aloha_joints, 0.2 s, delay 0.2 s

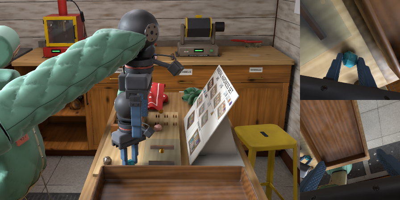R joints 131 62 -98 107 -63 110 -131, 631 -378 315, 0 0 -100, 0 -100 0, 110. L joints 120 20 -109 121 111 -69 50, 551 -81 35, 0 0 -100, -67 -74 0, 32. Torso joints 468. Camera 730 -1106 628, -10 94 -34, 100 10 -1
[2.102, 0.350, -1.910, 2.111, 1.943, -1.211, 0.875, 0.29, 2.279, 1.079, -1.714, 1.873, -1.102, 1.923, -2.287, 1.00, 0.468]

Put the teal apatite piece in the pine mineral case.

[2.150, 0.371, -1.859, 2.091, 2.020, -1.270, 0.840, 0.00, 2.279, 1.079, -1.714, 1.874, -1.102, 1.923, -2.287, 1.00, 0.468]
